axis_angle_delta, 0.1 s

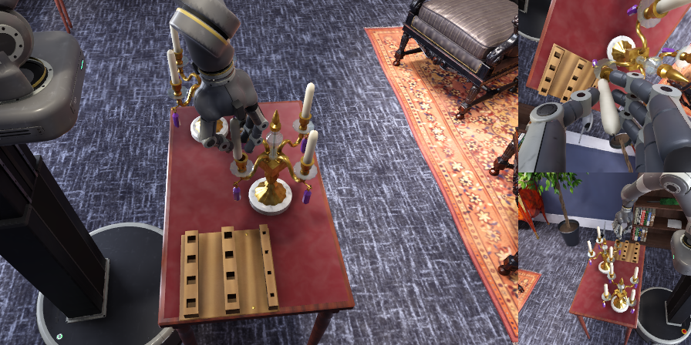R 480 -139 332, 14 6 -99, 91 38 16, 14, tips 0 -19 175, 30 15 177, 0 19 178, -30 14 177. Base. Camera 421 -699 917, 12 62 -78, 98 -17 2

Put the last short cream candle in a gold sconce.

position: 0.8 1.2 -0.2; rotation: 0.82 -0.37 0.44 0.5; gripper: 0.0; thumb: 0.0 0.3 -0.1; index: 0.0 0.0 0.0; middle: 0.0 -0.5 -0.2; ring: 0.0 0.0 0.0
base: 0.0 0.0 0.0
